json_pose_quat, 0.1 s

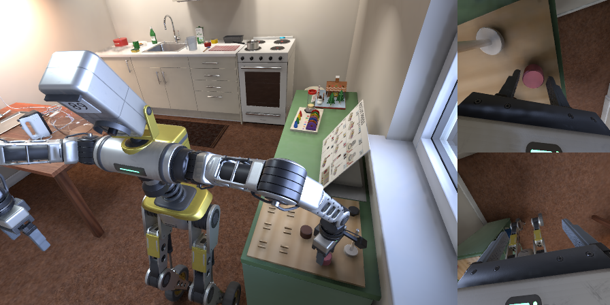R 373 -155 306, 0 0 -100, 0 -100 0, 110. L 25 605 43, 0 0 -100, 88 -48 0, 54. Base. Camera 545 537 831, -74 -33 -59, -34 93 -10
{"right": {"position": [0.373, -0.155, 0.306], "rotation": [0.001, -1.000, 0.000, 0.000], "gripper": 0.110}, "left": {"position": [0.025, 0.605, 0.043], "rotation": [0.001, -0.861, -0.508, 0.000], "gripper": 0.054}, "base": [0.000, 0.000, 0.000]}

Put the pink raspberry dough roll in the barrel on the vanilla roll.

{"left": {"position": [0.025, 0.605, 0.041], "rotation": [0.001, -0.862, -0.508, -0.001]}}
